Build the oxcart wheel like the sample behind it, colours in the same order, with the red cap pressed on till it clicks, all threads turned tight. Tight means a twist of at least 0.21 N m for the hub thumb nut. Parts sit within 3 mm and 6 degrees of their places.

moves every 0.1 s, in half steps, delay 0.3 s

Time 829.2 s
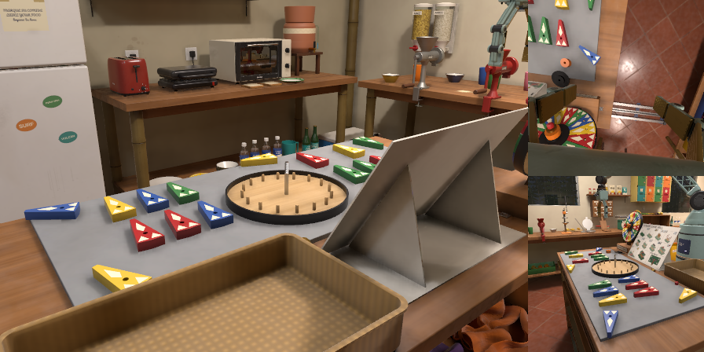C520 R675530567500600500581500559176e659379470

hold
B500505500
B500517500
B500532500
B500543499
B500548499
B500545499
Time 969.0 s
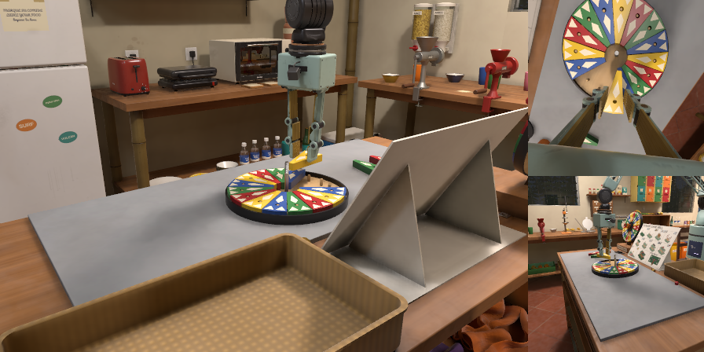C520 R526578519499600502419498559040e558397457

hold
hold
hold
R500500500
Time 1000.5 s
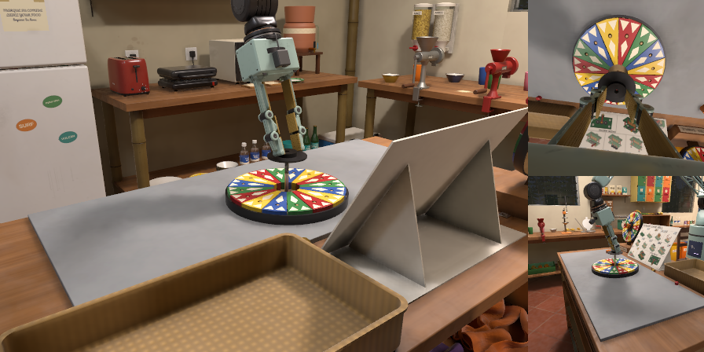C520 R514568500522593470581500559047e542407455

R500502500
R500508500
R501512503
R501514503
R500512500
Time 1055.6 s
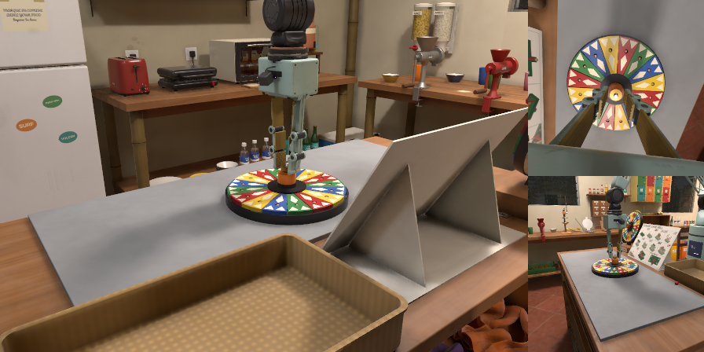C520 R514579500500600500432500573040e548394448

R500500500500422500500
R500500500500444500500
R500500500500478500474
hold
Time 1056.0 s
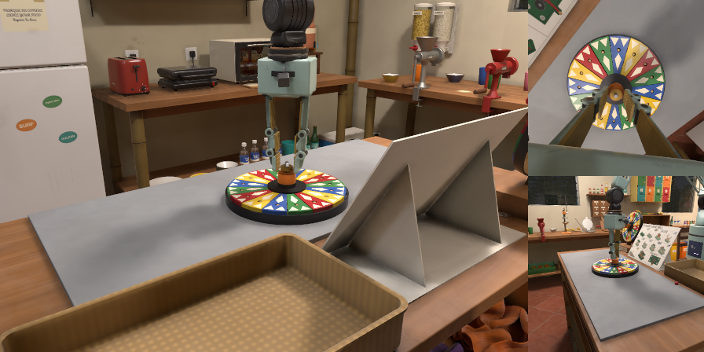C520 R514579500500600500403500522040e548394448

hold
R500500500500500500500
hold
hold
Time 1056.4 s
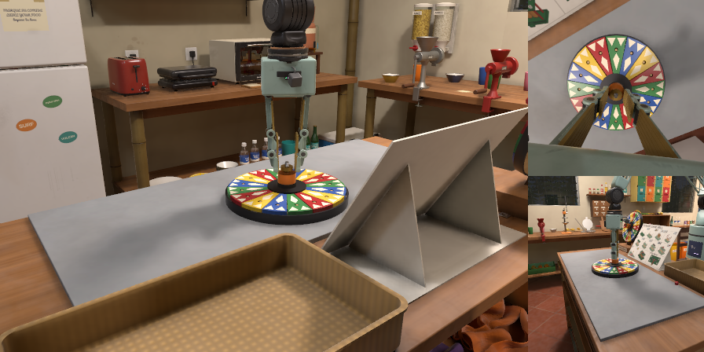C520 R514579500500600500400500497034e548394448

R500500500500502500500
R500500500500524500500
R500500500500556500500
R500500500500574500500
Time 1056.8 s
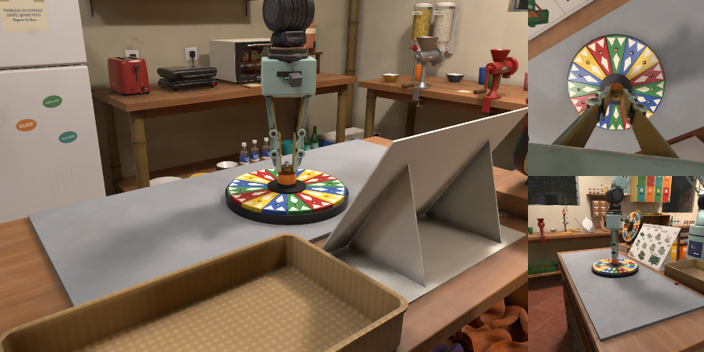C520 R514579500500600500400500497027e548394448

R500500500500580500500
R500500500500580500500
R500500500500578500500
R500500500500578500500
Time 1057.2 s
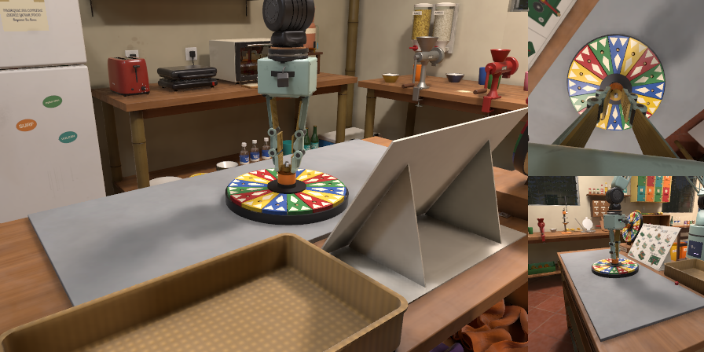C520 R514579500500600500408500539027e548394448

R500500500500578500500
R500500500500580500500
R500500500500580500500
R500500500500580500500
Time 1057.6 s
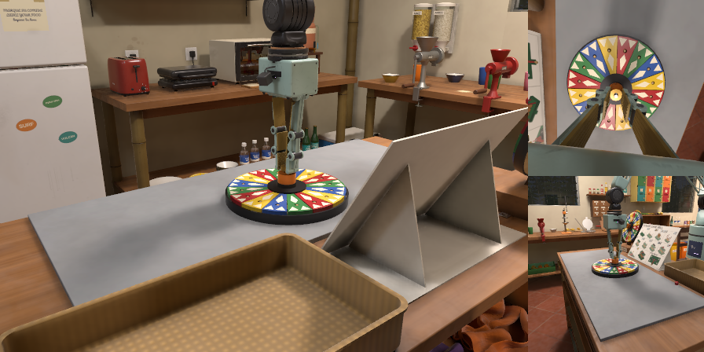C520 R514579500500600500446500584027e548394448

R500500500500578500500
R500500500500578500500
R500500500500578500500
R500500500500580500500
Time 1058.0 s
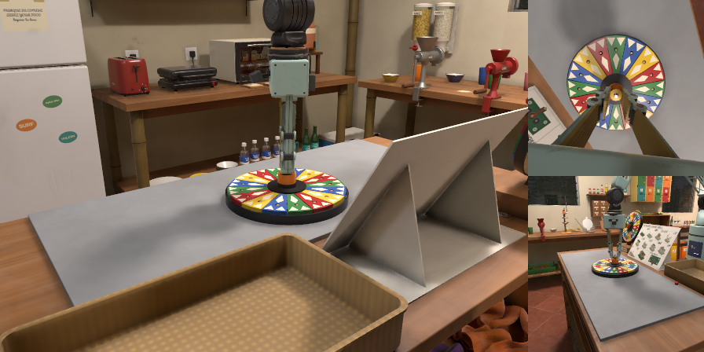C520 R514579500500600500504500600027e548394448

R500500500500580500500
R500500500500578500500
R500500500500578500500
R500500500500580500500
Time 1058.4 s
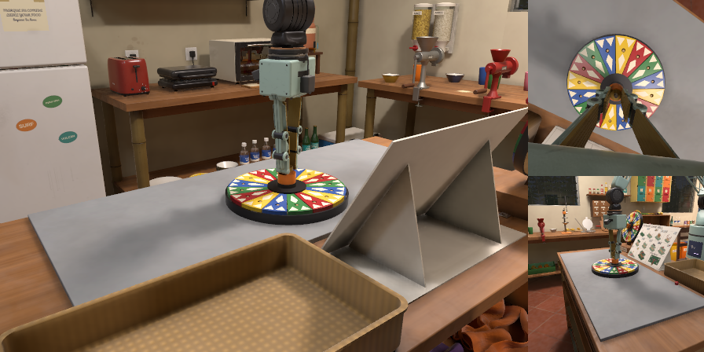C520 R514579500500600500560500580027e548394448

R500500500500580500500
R500500500500578500500
R500500500500578500500
R500500500500580500500
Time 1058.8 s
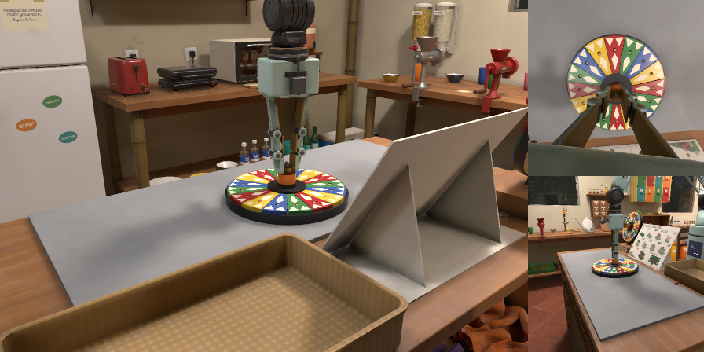C520 R514579500500600500595500531027e548394448

R500500500500580500500
R500500500500578500500
R500500500500578500500
R500500500500580500500
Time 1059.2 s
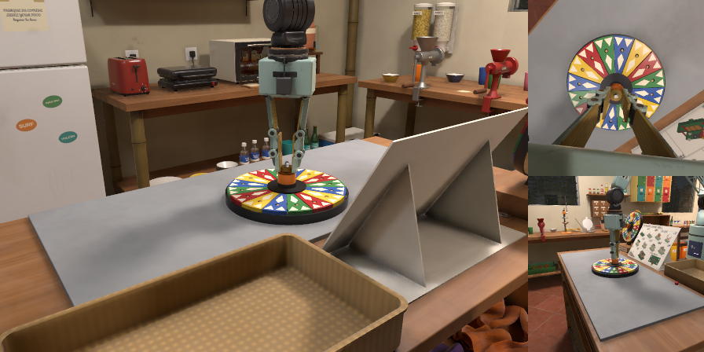C520 R514579500500600500596500472027e548394448

R500500500500580500500
R500500500500578500500
R500500500500578500500
R500500500500578500500
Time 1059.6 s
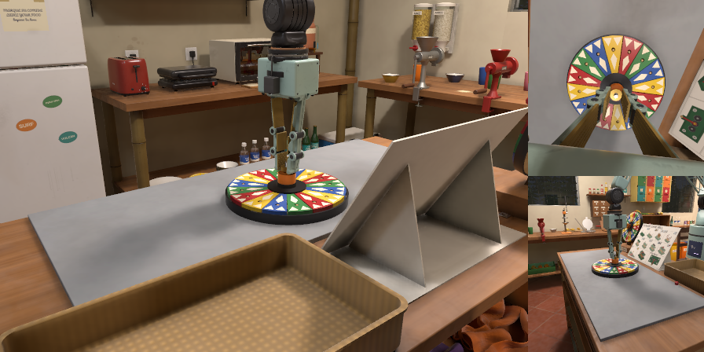C520 R514579500500600500563500422027e548394448

R500500500500578500500
R500500500500580500500
R500500500500580500500
R500500500500580500500
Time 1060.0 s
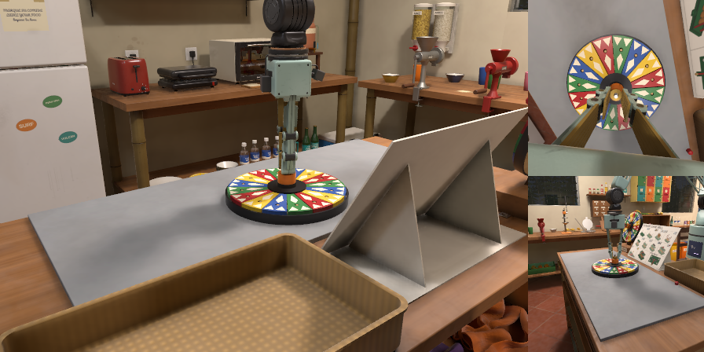C520 R514579500500600500508500400027e548394448

R500500500500578500500
R500500500500566500500
R500500500500536500500
hold
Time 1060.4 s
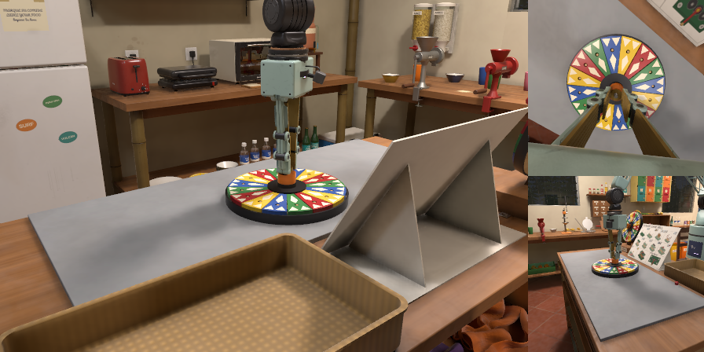C520 R514579500500600500450500414027e548394448

hold
R500500500500498500513
hold
R500500500500500500500
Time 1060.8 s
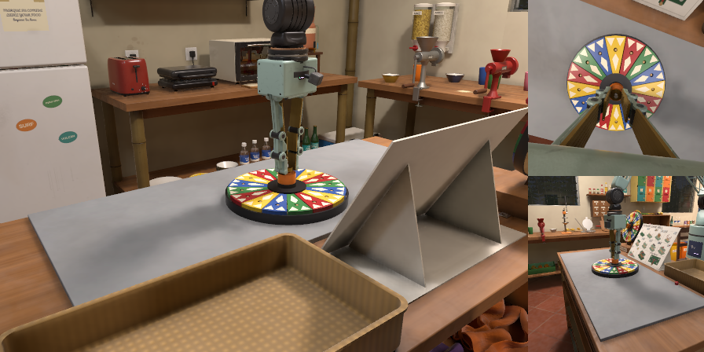C520 R514579500500600500431500428027e548394448

hold
R500500500500498500500
R500500500500472500500
R500500500500442500500
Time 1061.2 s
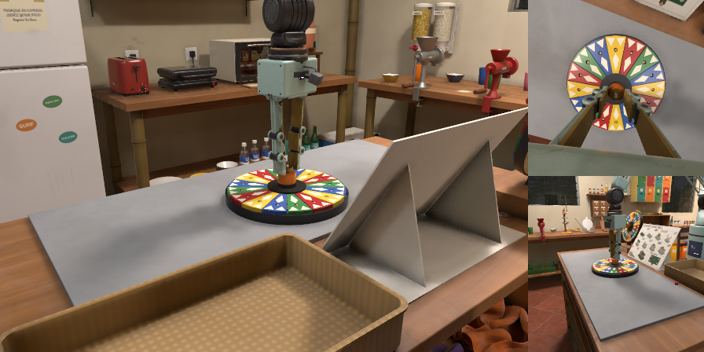C520 R514579500500600500431500427040e548394448

R500500500500424500500
R500498500500420500500
R500498500500422500500
R500500500500422500500
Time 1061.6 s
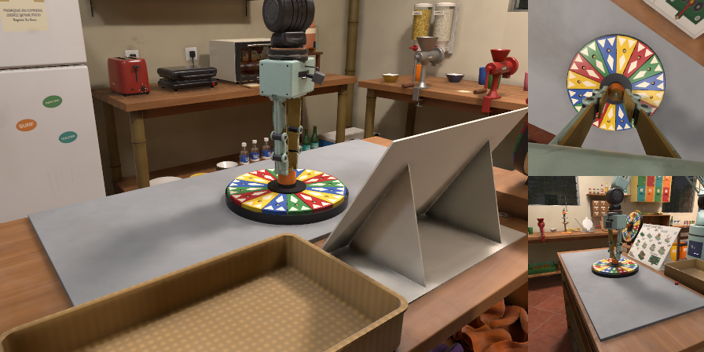C520 R514579500500600500455500411040e548394448

R500502500500420500500
R500500500500420500500
R500500500500422500500
R500500500500422500500
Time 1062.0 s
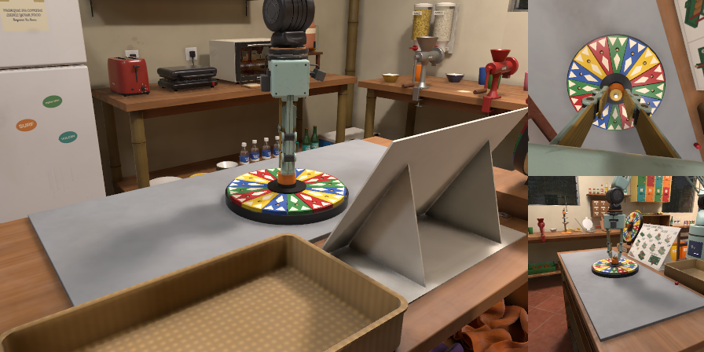C520 R514579500500600500514500401040e548394448

R500500500498422499500
R500500500500422500500
R500500500500422500500
R500500500500420500500
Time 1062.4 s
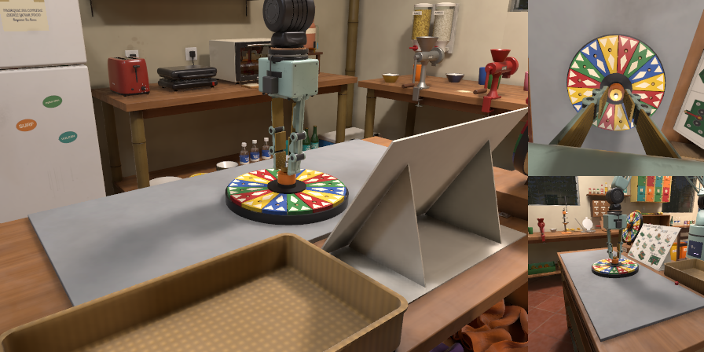C520 R514579500500600500568500427040e548394448

R499500502500420500500
R500500500500422500500
R500500500500422500500
R500500500500422500500
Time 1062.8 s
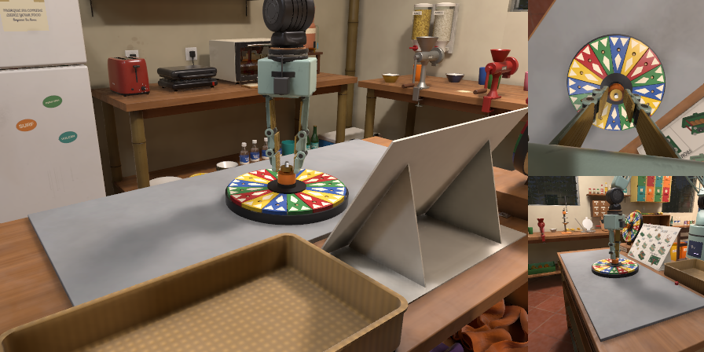C520 R514579500500600500598500478040e548394448

R500500500500422500500
R500500500500420500500
R500500500500420500500
R500500500500422500500
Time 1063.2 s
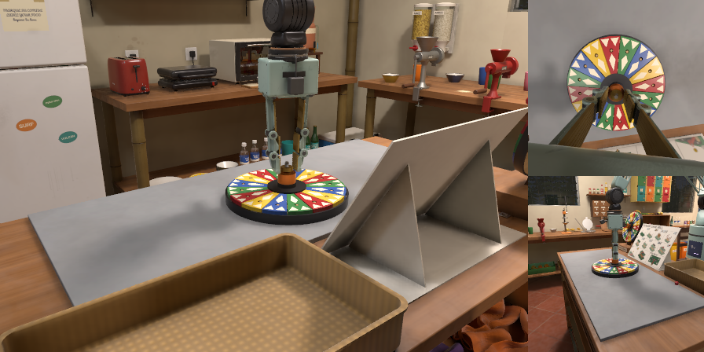C520 R514579500500600500593500537040e548394448

R501500498500422500500
R500500500500422500500
R500500500500422500500
R500500500500420500500
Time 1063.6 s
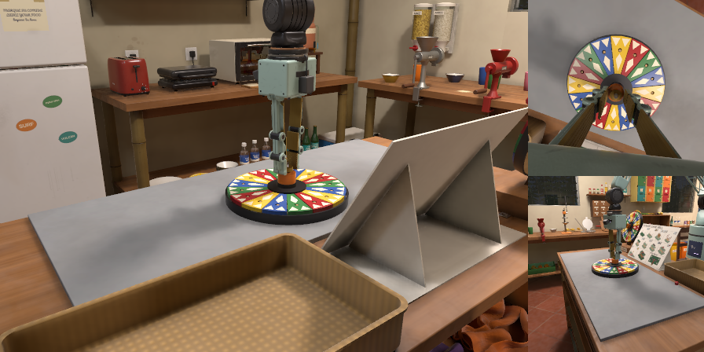C520 R514579500500600500555500583040e548394448

R500500500500420500500
R500500500500422500500
R500500500500422500500
R500500500500422500500
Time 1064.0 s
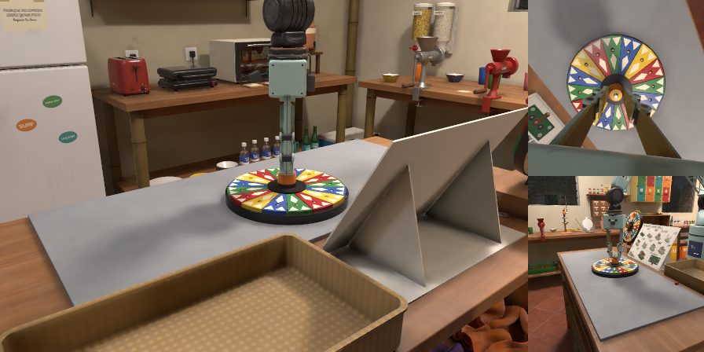C520 R514579500500600500497500600040e548394448

R500500500500422500500
R500500500500420500500
R500500500500422500500
R500500500500422500500
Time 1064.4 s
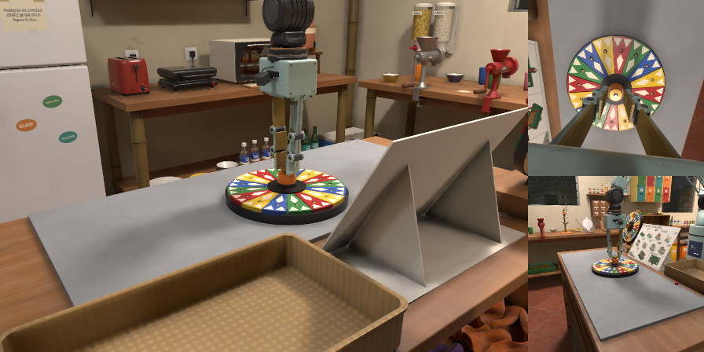C520 R514579500500600500441500581040e548394448

R500500500500422500500
R500500500500420500500
R500500500500436500500
R500500500500468500500
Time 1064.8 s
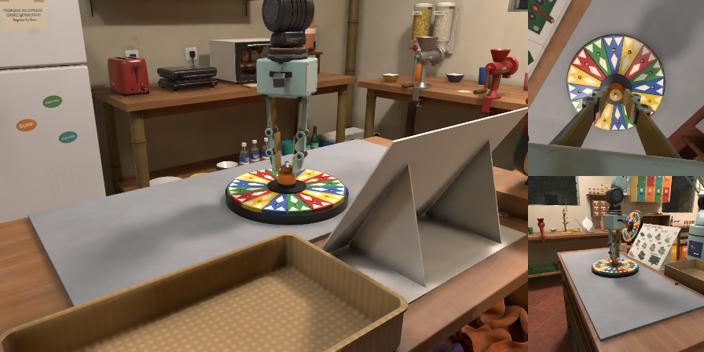C520 R514579500500600500406500534040e548394448

R500500500500492500474
hold
hold
hold
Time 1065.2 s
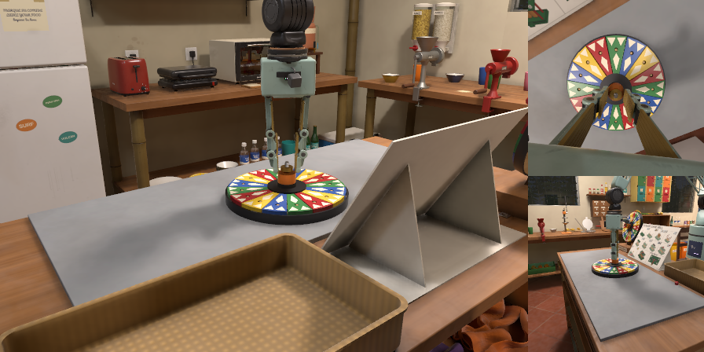C520 R514579500500600500400500496040e548394448

hold
R500500500
R500500500499516502500
R500500500500548500500
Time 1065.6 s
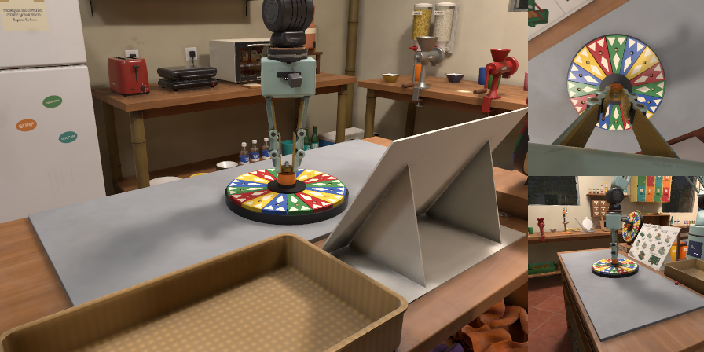C520 R514579500500600500400500497027e548394448

R500500500500572500500
R500500500500580500500
R500500500500580500500
R500500500500580500500
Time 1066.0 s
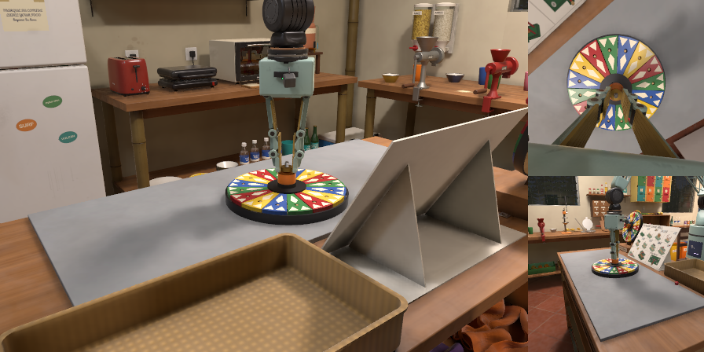C520 R514579500500600500402500521027e548394448

R500500500500580500500
R500500500500580500500
R500500500500582500500
R500500500500582500500
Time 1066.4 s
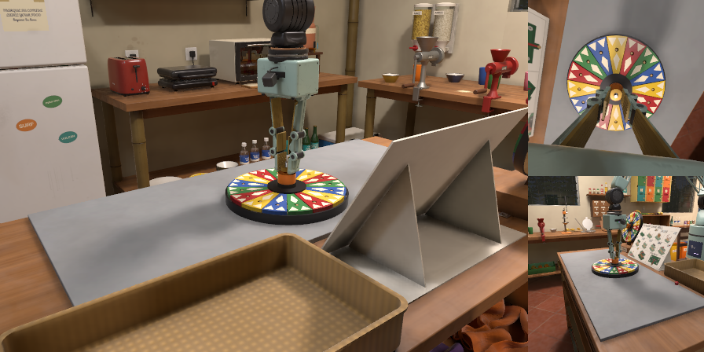C520 R514579500500600500432500573027e548394448

R500500500500580500500
R500500500500580500500
R500500500500580500500
R500500500500580500500
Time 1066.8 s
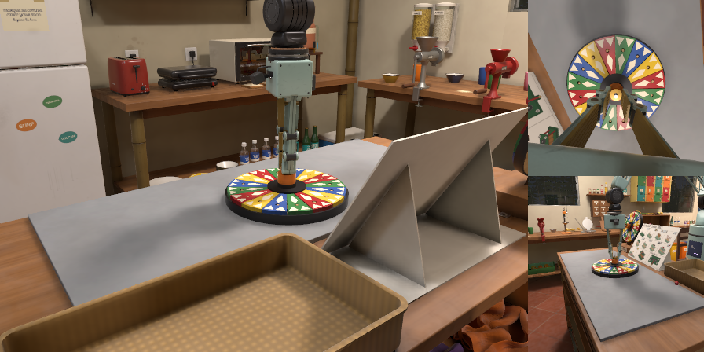C520 R514579500500600500487500599027e548394448

R500500500500580500500
R500500500500580500500
R500500500500580500500
R500500500500582500500
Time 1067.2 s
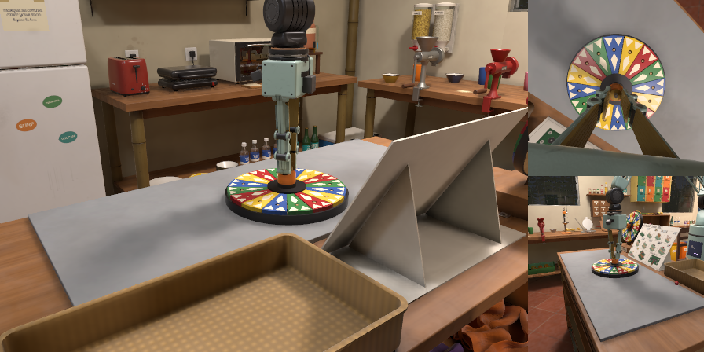C520 R514579500500600500547500589027e548394448

R500500500500580500500
R500500500500580500500
R499500502500582500500
R499500502500582500500
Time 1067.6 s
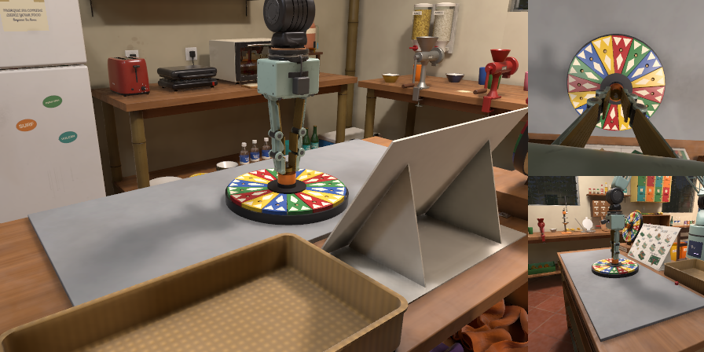C520 R514579500500600500589500545027e548394448

R500500500500582500500
R500500500500582500500
R500500500500576500500
R500500500500546500500
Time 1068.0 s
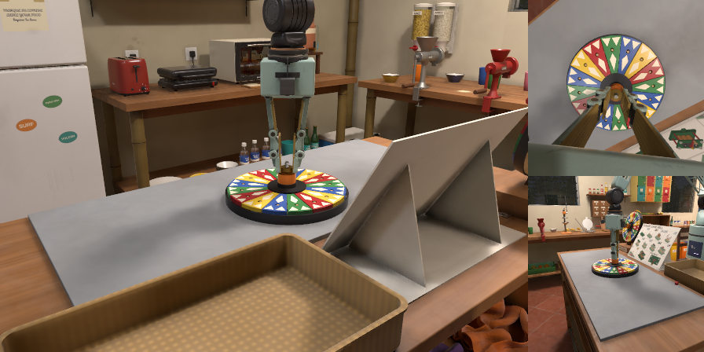C520 R514579500500600500599500487027e548394448

R500500500500516500500
hold
hold
R500500500500502500519
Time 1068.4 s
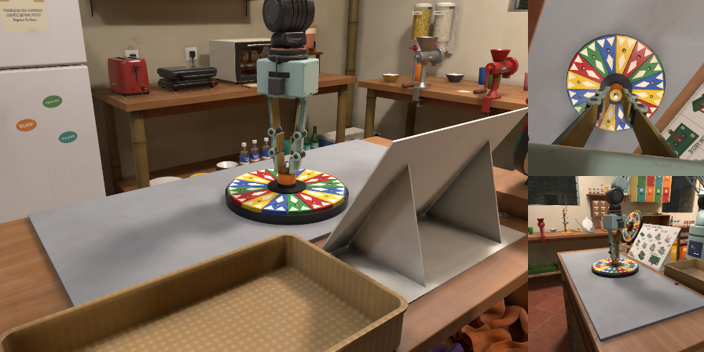C520 R514579500500600500585500447029e548394448

hold
hold
hold
hold
hold
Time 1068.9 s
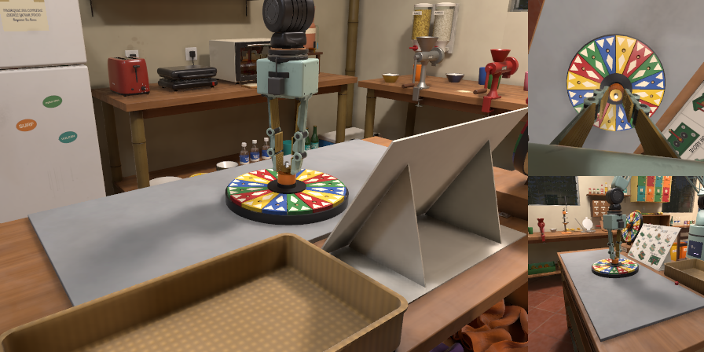C520 R514579500500600500585500447043e548394448

R500498500
R500490500
R500480500
R500464500
R498458495
R491468484500494500500
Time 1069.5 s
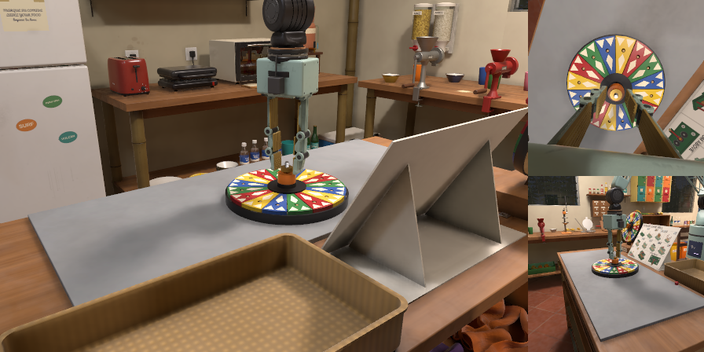C520 R514579500500600500584500446048e548394448

R483486467500486500493
R472496439498476499500
R462500416498468499500
R454500400500462500500
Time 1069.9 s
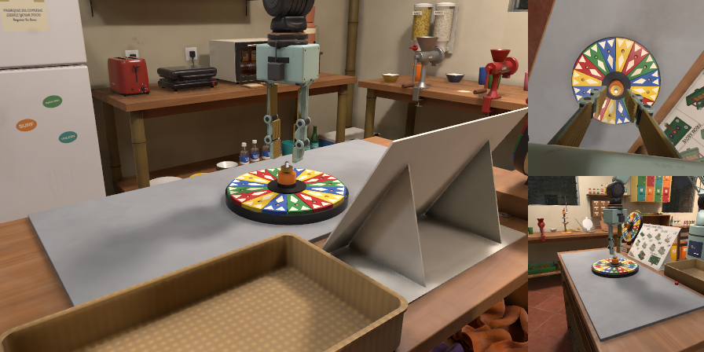C520 R513571498500600500585500448048e550388443

R449500391500460500500
R449498389498458499500
R449500389496456499500
R448500389496458500500
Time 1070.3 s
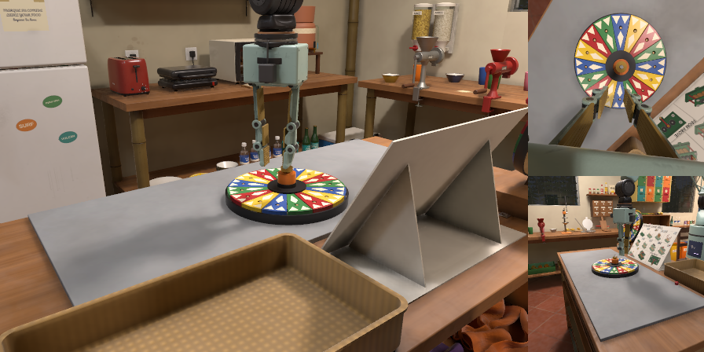C520 R505571482500600501595500469041e544384434

R448500389496458500500
R450502388496458500500
R449506389496458500500
R448516387496456500500
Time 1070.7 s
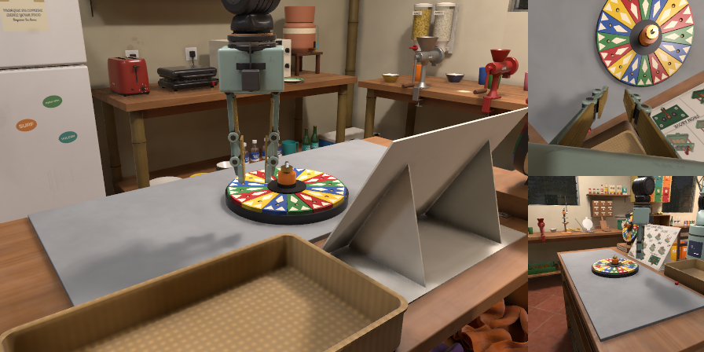C520 R494570457500600502600500500041e534381420

R449528391496458500500
R451544396497460503500
R457552408497464503500
R468552434495474502500
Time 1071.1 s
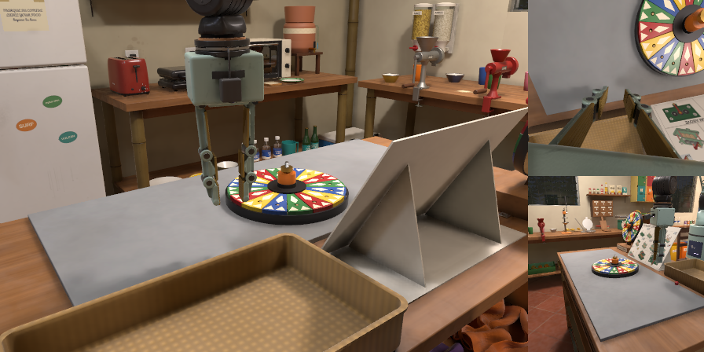C520 R483572433501600501595499532041e523380405

R480544458496484500500
R490530481
R497514492
R499504502
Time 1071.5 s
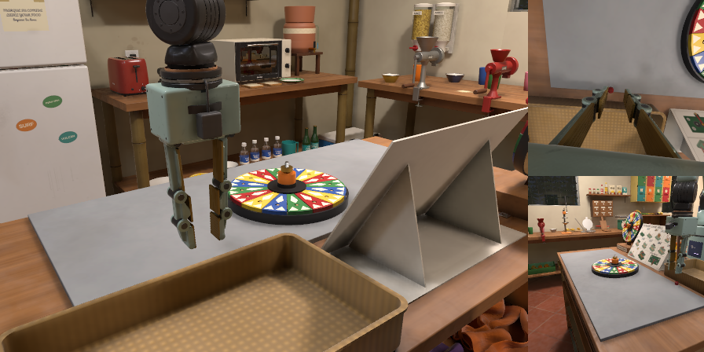C520 R474582413501600501583499556041e510386395

hold
R500500500499500502500
hold
hold
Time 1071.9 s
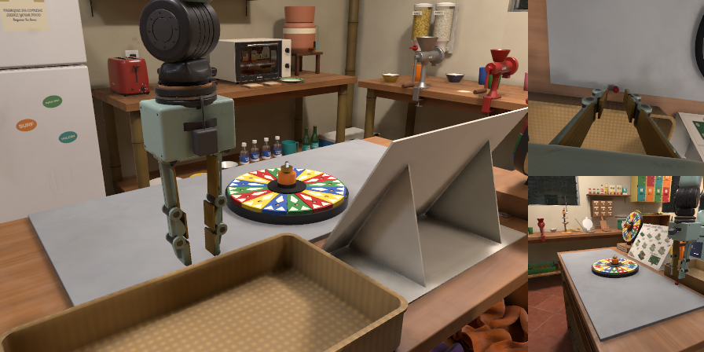C520 R473586411501600500581499558041e507390395

R500506500
R500512500
R498522499
R498532499
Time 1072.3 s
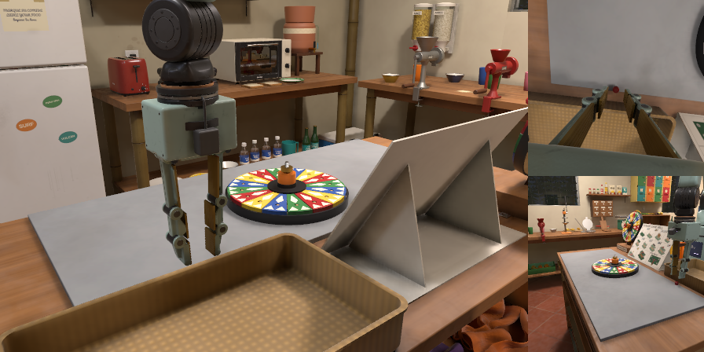C520 R473586411500600500581500558041e507389395

R500538500
R499536502
R500524500
R500514500
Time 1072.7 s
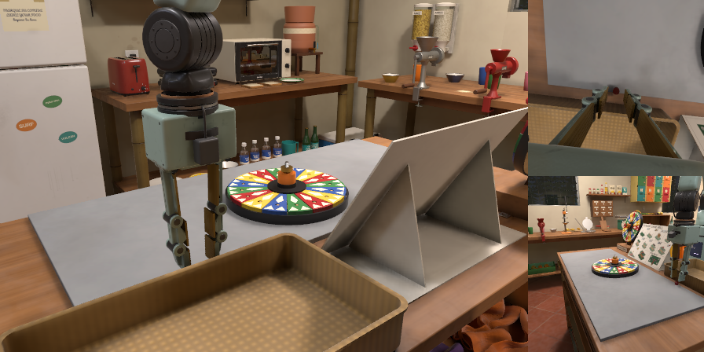C520 R473591411500600500581500558041e504393396

hold
R500500500
R500500500500500500467
hold
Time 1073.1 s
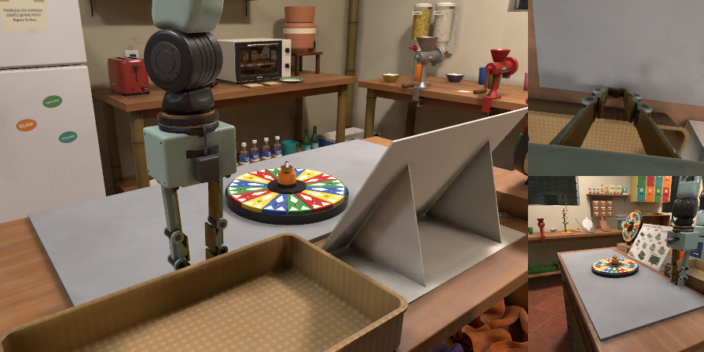C520 R473596411500600500581500558041e501398398

hold
hold
hold
hold
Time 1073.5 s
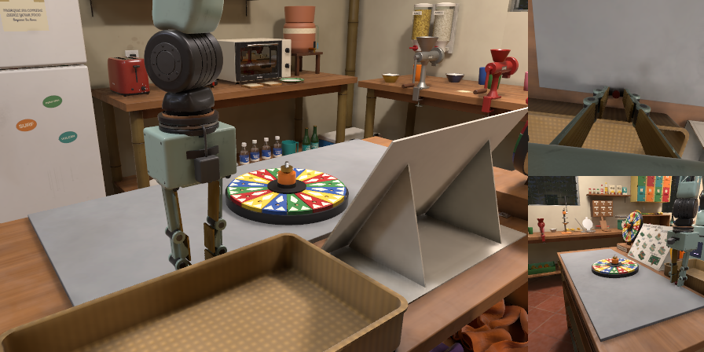C520 R473596411500600500581500558031e501398398

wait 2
R500494500
R500484500
R503464503
R506444513
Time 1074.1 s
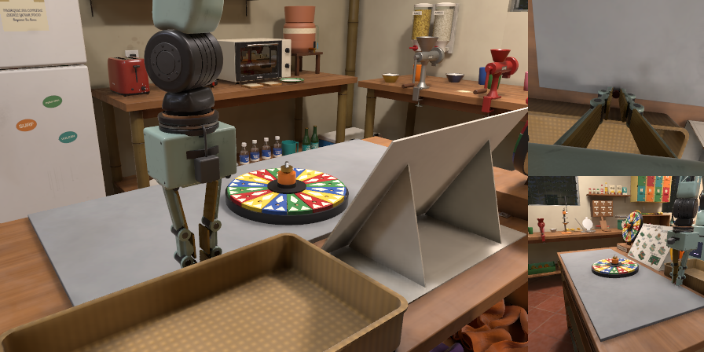C520 R473596411500600500581500558018e501398398

R517432533
R525428555
R537426579
R546428596
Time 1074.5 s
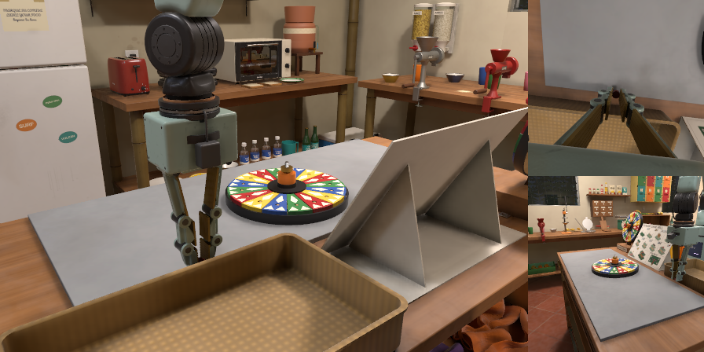C520 R473589412500600500581500558018e506392397

R548442605
R550460608
R551480609
R550494608
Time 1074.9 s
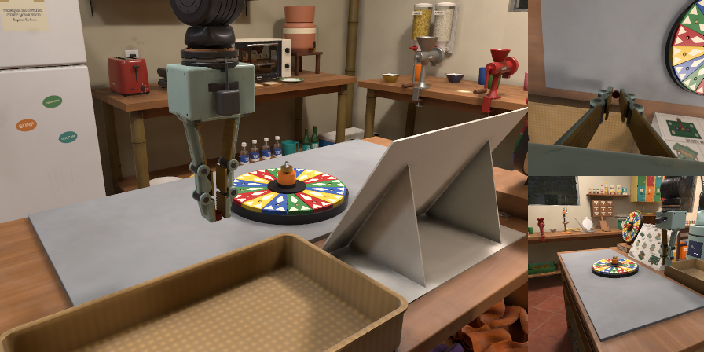C520 R481573428499600499581501558018e522380403

R550502608
R551502609
R552502607
R550504608
